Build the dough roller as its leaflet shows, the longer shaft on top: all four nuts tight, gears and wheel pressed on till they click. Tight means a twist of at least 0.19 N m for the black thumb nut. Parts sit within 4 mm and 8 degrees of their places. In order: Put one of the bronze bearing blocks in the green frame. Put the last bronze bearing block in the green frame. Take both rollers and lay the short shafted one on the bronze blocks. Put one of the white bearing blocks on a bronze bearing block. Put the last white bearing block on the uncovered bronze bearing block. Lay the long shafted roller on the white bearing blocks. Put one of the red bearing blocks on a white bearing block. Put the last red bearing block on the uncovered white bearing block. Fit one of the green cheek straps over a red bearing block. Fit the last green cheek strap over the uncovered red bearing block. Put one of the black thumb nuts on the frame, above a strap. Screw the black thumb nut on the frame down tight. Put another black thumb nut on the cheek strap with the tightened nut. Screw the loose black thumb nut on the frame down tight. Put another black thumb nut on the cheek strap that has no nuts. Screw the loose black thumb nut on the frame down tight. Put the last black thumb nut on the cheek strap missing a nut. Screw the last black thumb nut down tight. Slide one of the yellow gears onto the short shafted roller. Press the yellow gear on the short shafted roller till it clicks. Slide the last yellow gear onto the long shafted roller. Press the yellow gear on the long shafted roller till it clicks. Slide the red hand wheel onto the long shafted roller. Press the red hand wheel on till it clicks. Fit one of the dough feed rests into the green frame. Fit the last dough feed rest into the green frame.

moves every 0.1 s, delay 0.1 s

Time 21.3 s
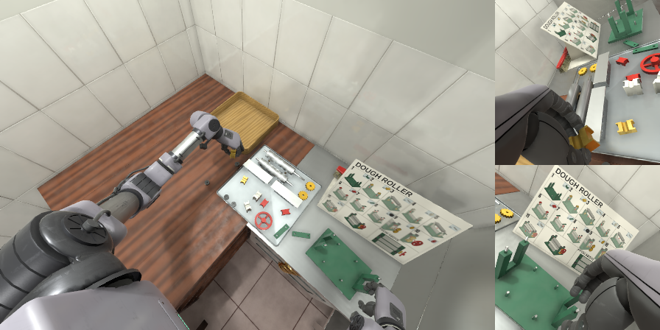C562 R591679225500600500569500572031t515524624i523570625m505570625r487570622l467571610e515651158 L483690363500600500401500510018t515468624i522436625m505435625r488443621l469441609e418636298 E543563

B487483447
B485480438
B483478432
B481478428
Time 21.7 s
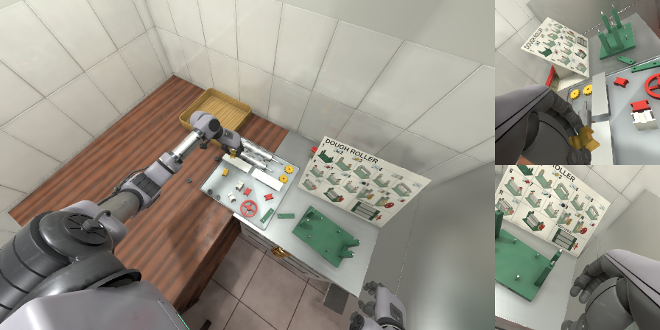C563 R593680222500600500570500572031t515524624i523570625m505570625r487570622l467571610e518652157 L486691360500600500401500511018t515468624i522436625m505435625r488443621l469441609e420637296 E543563

B479476423
B480476422
B480476422
B480476422
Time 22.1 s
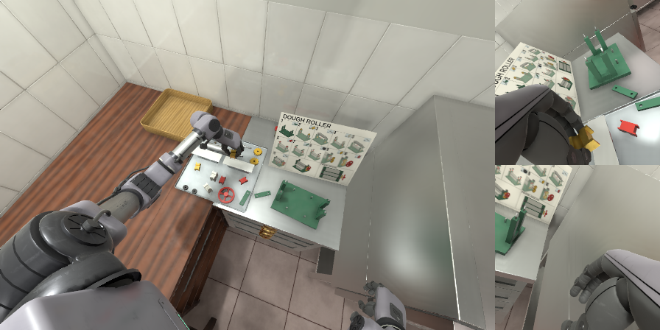C563 R596682219500600500570500571031t515524624i523570625m505570625r487570622l467571610e520653154 L490693358500600500401500512018t515468624i522436625m505435625r488443621l469441609e422638294 E543563

B481477427
B483479433
B485481440
Lt504475490i499517494m500511495r500501500 B487483447
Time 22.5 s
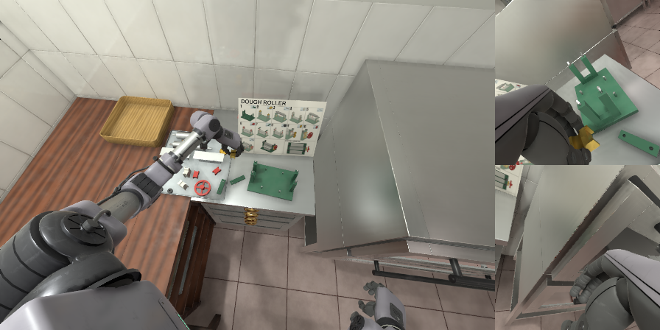C563 R596681220500600500570500572031t515524624i523570625m505570625r487570622l467571610e520653155 L489692359500600500401500511018t515468624i522436625m505435625r488443621l469441609e423638295 E543563

B490487458
B492490468
B495493479
Lr500499500 B498497490
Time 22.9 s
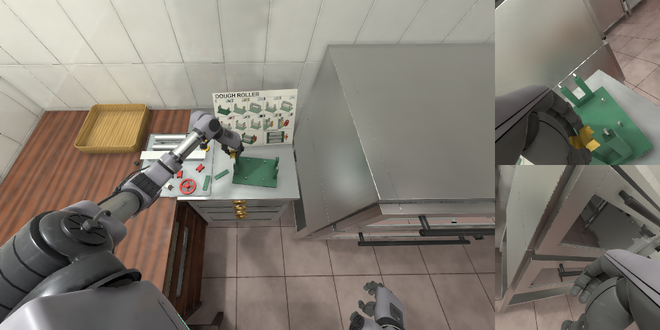C563 R592680227500600500568500573031t515524624i523570625m505570625r487570622l467571610e517651158 L482691363500600500400500509018t516468624i522436625m505436625r488443621l469441609e419636297 E543563

hold
hold
Lr500502500
hold
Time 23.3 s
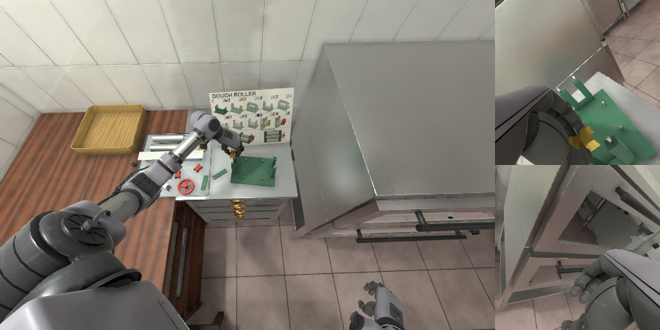C563 R592680227500600500568500573031t515524624i523570625m505570625r487570622l467571610e517651158 L482691363500600500400500509018t516468624i522436625m505436625r488442621l469441609e419636297 E543563

hold
Lr500495500l499495500
Ll498491501
Lr499495499l498491501
Lr499495499l498491500
